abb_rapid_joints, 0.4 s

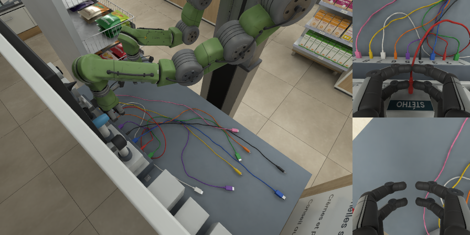R joints 9 -26 30 108 121 147 52, 350 -243 71, 0 0 -100, 50 86 0, 15, tips 19 -16 130, 18 16 130, -18 16 131, -18 -16 131. L joints -28 41 12 56 127 139 71, 581 -72 166, 0 0 -100, -9 100 0, 0, tips 19 8 129, 18 -6 130, -18 -11 130, -18 11 130. Torso joints 831. Base. Camera 667 404 821, -35 -38 -85, -75 67 1
T_ROB_R: MoveAbsJ [9.3,-25.9,30.1,108.1,120.6,146.9,51.7], vmax, fine, tool0;
T_ROB_R: g_MoveTo 15.4;
T_ROB_R: Set_thumb [18.6,-15.9,130.4];
T_ROB_R: Set_index [18.4,15.5,130.3];
T_ROB_R: Set_middle [-18.4,15.8,130.8];
T_ROB_R: Set_ring [-18.4,-15.5,130.8];
T_ROB_L: MoveAbsJ [-28.4,41.1,11.6,55.6,126.9,138.9,70.5], vmax, fine, tool0;
T_ROB_L: g_MoveTo 0.0;
T_ROB_L: Set_thumb [18.8,8.5,129.3];
T_ROB_L: Set_index [18.4,-6.4,129.6];
T_ROB_L: Set_middle [-18.4,-10.7,129.9];
T_ROB_L: Set_ring [-18.4,10.7,129.7];
Set_torso [831.1];
Set_base [0.0,0.0,0.0];

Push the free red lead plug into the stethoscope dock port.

T_ROB_R: g_MoveTo 15.3;
T_ROB_R: Set_thumb [18.6,-15.8,130.4];
T_ROB_R: Set_index [18.4,15.4,130.4];
T_ROB_R: Set_middle [-18.4,16.0,131.0];
T_ROB_R: Set_ring [-18.4,-16.1,130.7];
T_ROB_L: MoveAbsJ [-28.3,41.4,11.2,55.4,127.2,138.4,70.9], vmax, fine, tool0;
T_ROB_L: g_MoveTo 16.5;
T_ROB_L: Set_thumb [18.6,15.9,130.3];
T_ROB_L: Set_index [18.4,-16.4,130.1];
T_ROB_L: Set_middle [-18.4,-16.8,130.9];
T_ROB_L: Set_ring [-18.4,16.8,130.7];
Set_base [0.1,0.0,0.0];
